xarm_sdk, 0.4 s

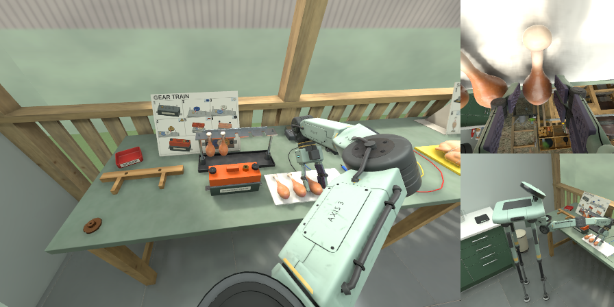R 698 -174 839, -63 -36 -69, 42 -90 8, 53. Base. Head 18 40. Camera 237 26 1319, 73 23 -64, 30 -95 0
arm.set_servo_cartesian([697.8, -173.9, 839.0, 173.4, 45.8, 20.4])
arm.set_gripper_position(372)
base.move(0.0, 0.0, 0.0)
head.move(17.6, 40.0)

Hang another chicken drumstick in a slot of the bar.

arm.set_servo_cartesian([697.3, -174.9, 836.8, 172.9, 47.0, 20.1])
base.move(-0.1, -0.2, 0.0)
